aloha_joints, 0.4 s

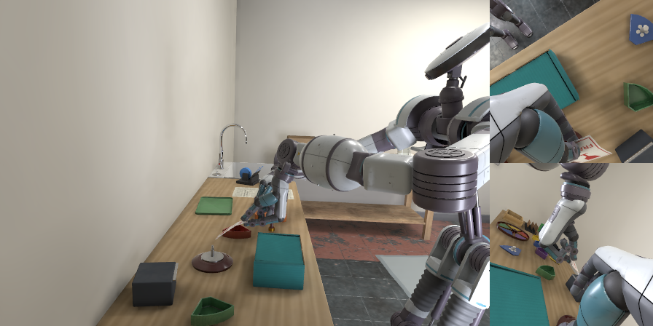R joints 63 41 -57 109 60 -40 2, 697 15 181, 25 34 -91, 52 74 43, 31, tips 21 23 153, 22 94 155, 8 54 93. L joints 94 45 -87 107 62 -76 -119, 765 163 204, 87 -6 -50, 50 -3 87, 0, tips 21 -48 153, 25 -63 154, 9 -56 78. Torso joints 538. Base. Camera 829 1202 598, -5 -98 -20, -100 4 3
[1.649, 0.782, -1.527, 1.862, 1.090, -1.329, -2.078, 0.00, 0.021, -0.048, 0.153, 0.025, -0.063, 0.154, 0.009, -0.056, 0.078, 1.098, 0.717, -0.999, 1.903, 1.051, -0.695, 0.041, 0.26, 0.021, 0.023, 0.153, 0.022, 0.094, 0.155, 0.008, 0.054, 0.093, 0.538, 0.000, 0.000, 0.000]

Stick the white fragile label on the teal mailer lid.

[1.638, 0.804, -1.529, 2.092, 1.059, -1.409, -1.935, 0.00, 0.024, -0.062, 0.148, 0.027, -0.052, 0.150, 0.009, -0.055, 0.079, 1.097, 0.717, -1.000, 1.902, 1.050, -0.694, 0.040, 0.26, 0.021, 0.022, 0.153, 0.022, 0.093, 0.155, 0.008, 0.055, 0.092, 0.539, 0.000, 0.000, 0.000]
